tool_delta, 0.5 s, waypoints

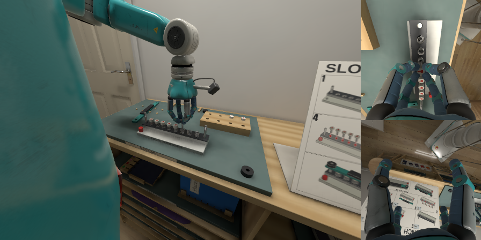R 348 -42 -52, 0 100 0, -57 0 82, 126, tips 0 -73 123, 72 0 123, 0 72 123, -72 0 123. L 6 178 341, 1 100 1, 33 1 -94, 11, tips 0 13 122, 13 0 123, 0 -12 122, -12 0 123. Base. Head 55 28. Camera 275, 0 47 88, 100 0 0

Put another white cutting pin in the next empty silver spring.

R500500500 L500500520500500501489t500495498i491500495m500508496r511501494 B500500500 E499500
